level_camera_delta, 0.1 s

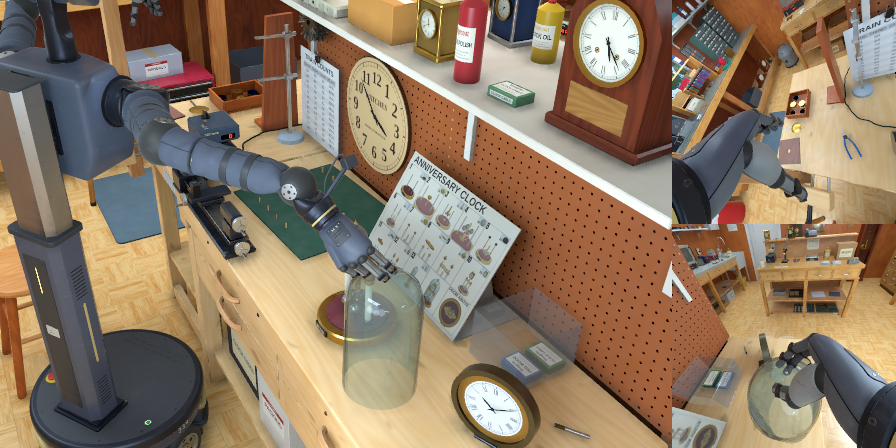R 94 790 1085, 61 77 20, 32 0 -95, 20, tips 13 27 124, 24 65 125, 6 61 125, -10 43 56, -22 42 51. L -581 654 2195, 0 100 0, -48 0 -88, 96, tips 15 12 123, 21 -106 124, 4 -106 125, -13 -107 122, -28 -104 102. Base. Camera 1111, 0 54 84, 100 0 0

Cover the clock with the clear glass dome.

R498496501500500500485t506533487i497483494m499486492r500500500l500500500 L498501501500500500500 B500500500
